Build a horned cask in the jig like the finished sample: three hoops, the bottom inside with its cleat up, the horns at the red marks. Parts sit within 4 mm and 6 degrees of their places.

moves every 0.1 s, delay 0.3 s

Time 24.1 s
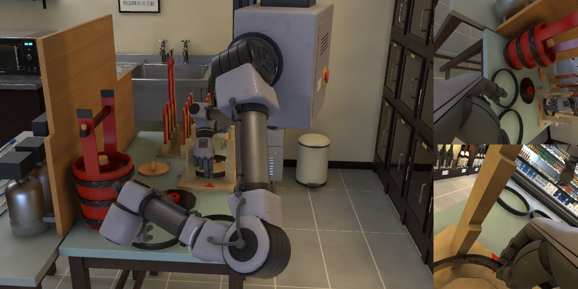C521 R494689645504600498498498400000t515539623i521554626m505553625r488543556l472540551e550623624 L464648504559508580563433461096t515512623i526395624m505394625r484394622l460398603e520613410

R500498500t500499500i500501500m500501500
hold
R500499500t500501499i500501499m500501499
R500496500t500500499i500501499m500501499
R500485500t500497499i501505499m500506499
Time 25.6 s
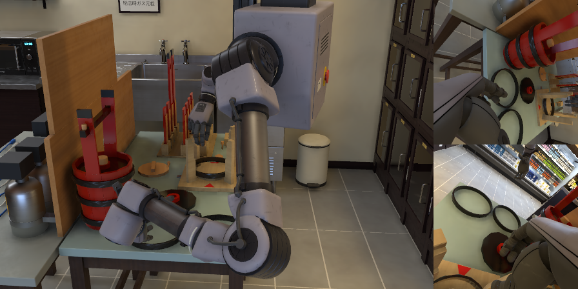C521 R487654650497600501461499408038t515521624i523573625m505573626r489540565l473538559e570600645 L464648504559508580563433461096t515512623i526395624m505394625r484394622l460398603e520613410

R456508528503520503500
R456518527503520503500
R458525526504520503500
R461530524505521503500
R463534522506521503500
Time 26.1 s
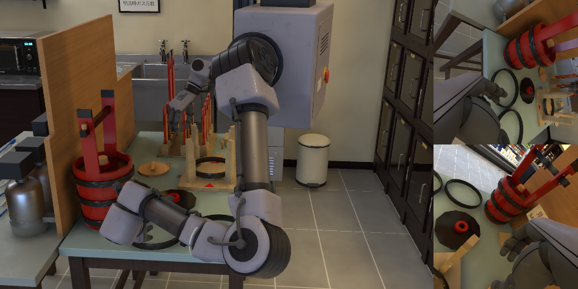C521 R464650664492599506429499430038t515520624i523573625m505573626r489540566l473537559e556606642 L464648504559508580563433461096t515512623i526395624m505394625r484394622l460398603e520614410

R466537521506520502500
R468541520505521501500
R471544517505521501500
R475546513506520501500
R484541508506516500500
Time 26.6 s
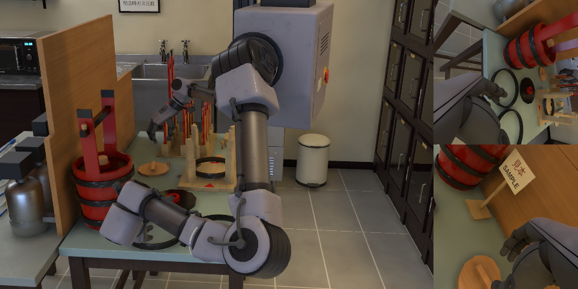C521 R444667676492598516408499461038t515520624i523573625m505573626r489540566l473537559e533616630 L464648504559508580563433461096t515512623i526395624m505394625r484394622l460398603e520614410

R491534504505512500500
R497520502503507500500
R499507500
hold
R500501499501500500500
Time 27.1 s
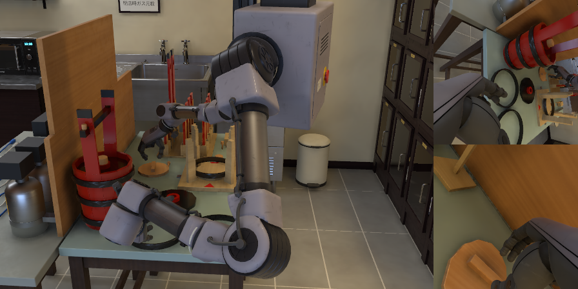C521 R434688682497597524400499491038t515520624i523573625m505573626r489540566l473537559e514615621 L464648504559508580563433461096t515512623i526395624m505394625r484394622l460398603e520613410

hold
hold
R500508501t500501500i500499500m500498499
R500516501t500505500i500496500m500494499
R500518500m500495500
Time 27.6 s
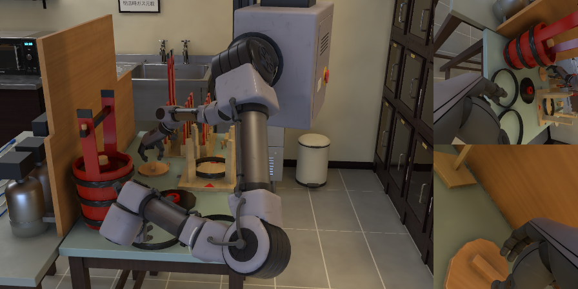C521 R434688682497597525400500492038t515520624i523573625m505573626r489540566l473537559e513615620 L464648504559508580563433461096t515512623i526395624m505394625r484394622l460398603e520613410

R500516500i500496500m500496500
R500509500t500503500i500496500m500496500
R500502500t500503500i500496500m500495500
Rt500503500i500496500
Rt500504500i500496500m500495500
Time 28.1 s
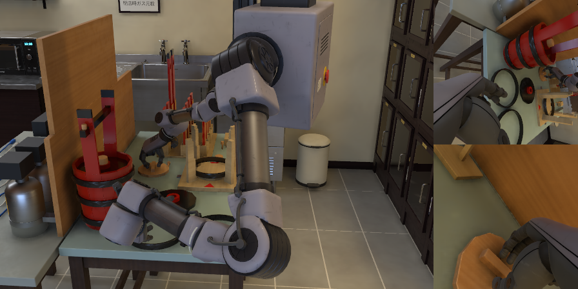C521 R434696682497597525400499492028t515525624i522569625m505568625r489540566l473537559e506609622 L464648504559508580563433461096t515512623i526395624m505394625r484394622l460398603e520613410

Rt500504500i500496500m500495500
Rt500504500i500495500m500495500
Rt500504500i500495500m500495500
Rt500499500i500495500m500499500
Ri500495500
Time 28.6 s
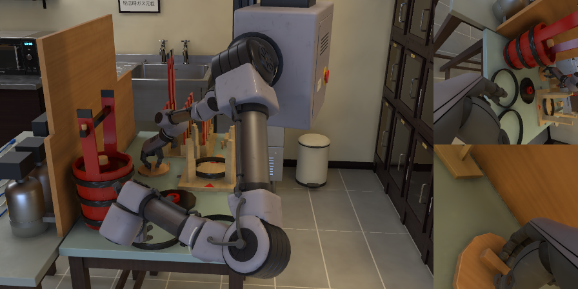C521 R434696682497597525400500492017t515530624i522563625m505560625r489540566l473537559e505608622 L464648504559508580563433461096t515512623i526395624m505394625r484394622l460398603e520613410

Ri500495500m500501500
Rt501509498i500497499m500496498
Rt503525492i499491496m500489495r500500498l500501498
Rt505538483i499484492m500482491r500500497l500500497
Rt505539481i498481491m500482490
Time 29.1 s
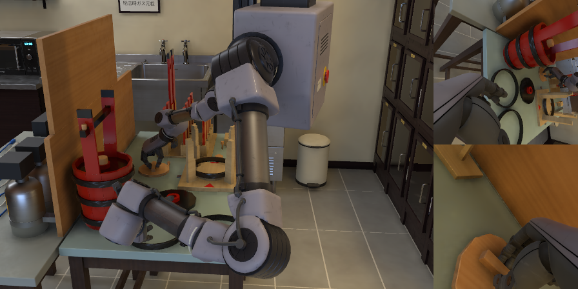C521 R434696682497597525400500492015t515529624i521558626m505559626r489540566l473537559e505608622 L464648504559508580563433461096t515512623i526395624m505394625r484394622l460398603e520613410

Rm500481490r500500497l500500498
Rr500500497l500500498
Rt504533485i499483493m500484492l500500498
Rt504527489i499486495m500486494r500500497l500500498
Rl500501498
R500499500i499486494m500486493r500501497l500501498
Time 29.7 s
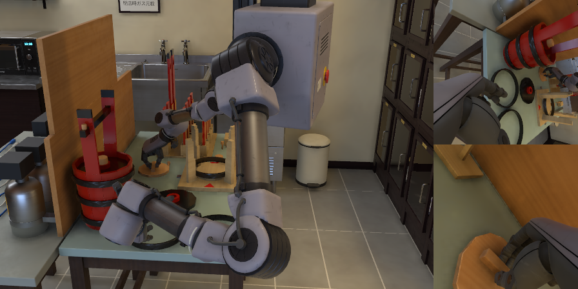C521 R435696682497597525400500492010t515533624i521558625m505557625r489540561l473538556e505608622 L464648504559508580563433461096t515512623i526395624m505394625r484394622l460398603e520613410

R500491500
R500479501t503527489l500501498
R501470500r500501499
R504459499t503529488i499485494
R508451498t504533485i499483493m500484491r500501499l500501499
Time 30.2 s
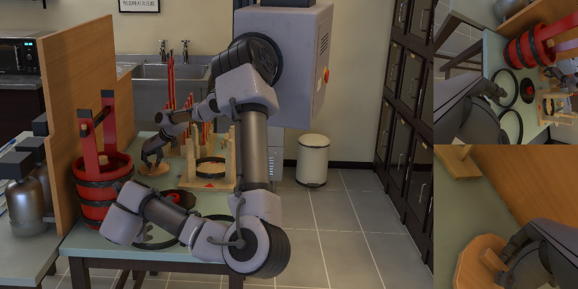C521 R434695682497597525400500492010t515533624i521558625m505557625r488541557l473539553e508610621 L464648504559508580563433461096t515512623i526395624m505394625r484394622l460398603e520613410

R514448497t504536483i498481492m500482490r500501499
R519449495499503500500t505537481i498480491m500481489
R525454493499511500500
R530458492500520500500
R534463490500526500500
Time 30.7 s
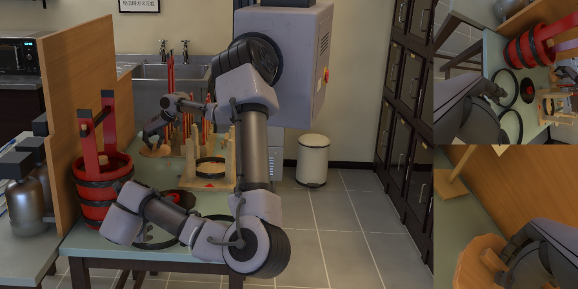C521 R438672681498597526400500492010t515533624i521558625m505557625r488542556l472540551e525620622 L464648504559508580563433461096t515512623i526395624m505394625r484394622l460398603e520613410

R538466490499528500500
R542470489499529500500
R546475488500529499500
R548481487500529499500
R548486488500529499500
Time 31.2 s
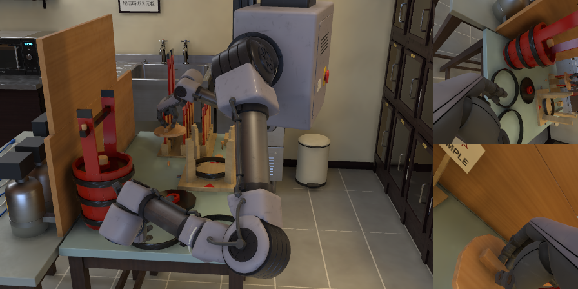C521 R456649676507597525404499529009t514533624i521558625m505557625r488543556l472540551e545624623 L464648504559509580563433461096t515512623i526395624m505394625r484394622l460398603e520613410

R549493488500529499500
R548501488499528499500
R539511491499524499500
R524516495500518499500
R511511498500510499500
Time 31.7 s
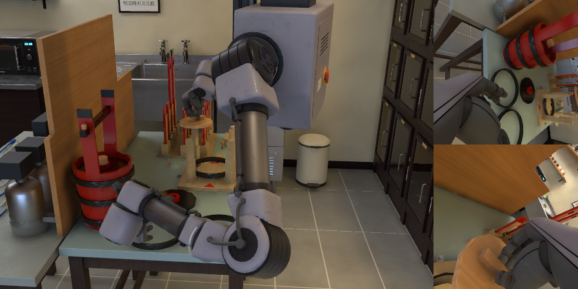C521 R482640669518597518433499574009t514533624i521558625m505557625r488543556l472540551e564622624 L464648504559508580563433461096t515512623i526395624m505394625r484394622l460398603e520613410

R503504500
hold
hold
R500515499
R500530499501499500500
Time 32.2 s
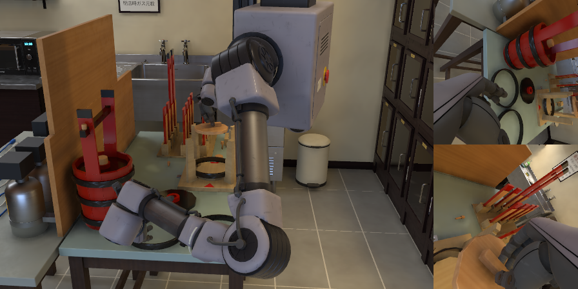C521 R495644666523597512456499590009t514533624i521558625m505557625r488543556l472540551e570623620 L464648504559508580563433461096t515512623i526395624m505394625r484394622l460398603e520613410

R501539499502498500500
R501542500503498500500
R501543500503498500500
R500542499502498500500
R500541499502498500500
